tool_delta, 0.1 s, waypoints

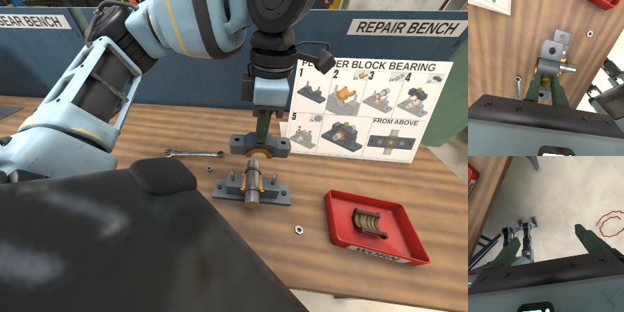R 393 147 -231, 0 100 0, 69 0 -72, 110. L 59 210 267, 0 100 1, -11 1 -99, 22. Base. Head 46 47. Camera 402, 0 73 69, 100 0 0

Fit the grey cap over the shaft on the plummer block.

R500500500500500500500 L493531510499500500479 B500500500 E499500
